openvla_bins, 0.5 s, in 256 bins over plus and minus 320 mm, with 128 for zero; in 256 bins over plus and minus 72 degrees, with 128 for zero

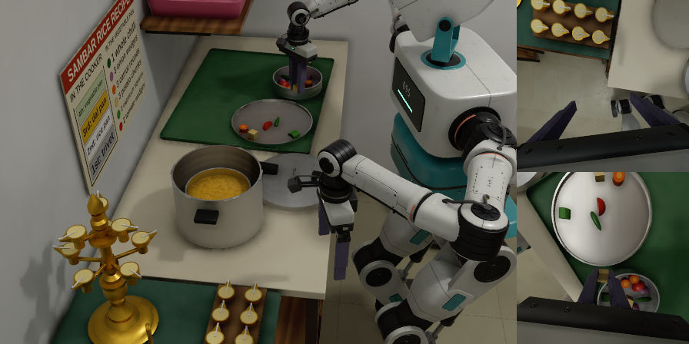R 129 -279 2143, 3 79 62, -65 -45 61, 23. L 161 175 1434, 3 78 62, -16 -61 78, 128. Base. Camera 1190, -3 -78 -62

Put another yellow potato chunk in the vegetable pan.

151 104 165 129 153 147 40 128 128 128 128 128 128 255 128 128 128
